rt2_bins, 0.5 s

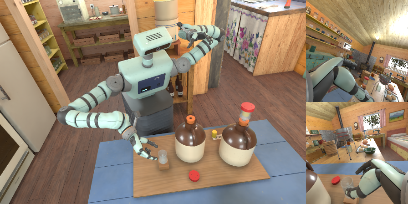R 649 -198 110, 38 73 -57, 89 -46 0, 29, tips 13 11 104, 13 69 105, 5 36 62. L 398 177 395, 73 -64 -25, -69 -66 -29, 81, tips 13 10 103, 18 -89 104, 3 -89 105. Camera 1067 -333 693, -75 27 -60, 41 91 -10

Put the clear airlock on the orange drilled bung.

0 136 143 116 128 128 128 176 128 128 128 128 127 128 128 128 129 128 128 128 128 128 128 0 128 128 128 128 128 128 128 128 128
